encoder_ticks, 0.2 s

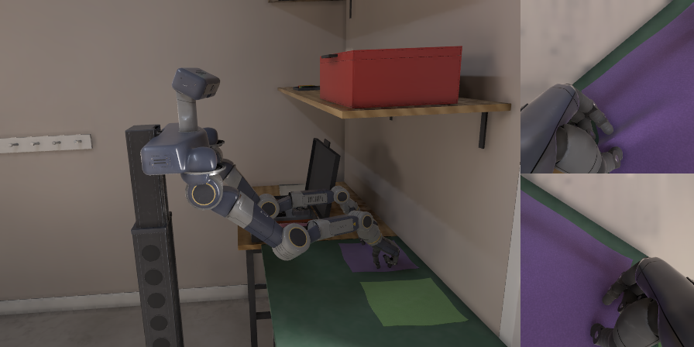R joints 1 57 -48 39 28 -49 34, 700 -30 15, 0 18 -98, 100 1 0, 14, tips 15 26 124, 15 68 125, 6 44 74, -10 40 66, -21 39 59. L joints -3 50 6 41 -1 -54 -5, 712 178 14, 1 -1 -100, -100 6 -1, 8, tips 15 -30 123, 16 -63 124, 7 -44 69, -10 -40 62, -21 -40 56. Torso joints 580. Base. Camera 150 -1333 721, 8 97 -25, 99 -9 -4
2059,2692,1502,2492,2361,1496,2437,14,15,26,124,15,68,125,6,44,74,-10,40,66,-21,39,59,2010,2621,2120,2517,2034,1433,1987,8,15,-30,123,16,-63,124,7,-44,69,-10,-40,62,-21,-40,56,580,0,0,2048

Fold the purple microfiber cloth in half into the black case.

2055,2693,1502,2484,2358,1495,2443,8,16,31,123,16,63,124,7,44,71,-10,40,63,-21,39,57,2010,2619,2120,2509,2034,1442,1987,7,15,-31,124,16,-64,124,7,-44,68,-10,-40,61,-20,-40,55,580,0,0,2048
